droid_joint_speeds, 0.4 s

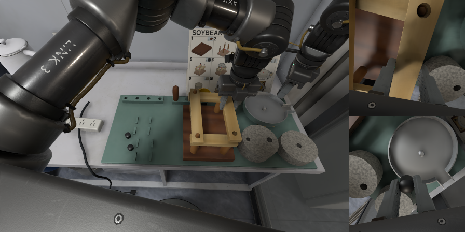R joints 116 26 -128 87 -65 24 78, 589 -278 961, 0 1 -100, 94 -34 0, 22. L joints 111 -17 -114 74 -66 28 14, 499 -96 946, 0 1 -100, 19 -98 -1, 35. Torso joints 694. Base. Head 12 55. Camera 121 15 1379, 56 12 -82, 21 -98 0

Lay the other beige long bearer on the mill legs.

[0.00, 0.00, 0.00, 0.00, 0.00, 0.00, 0.00, 1.00, -0.05, 0.00, -0.02, 0.01, 0.02, -0.05, 0.01, 1.00, 0.000, 0.000, 0.000, 0.000, 0.00, 0.00]
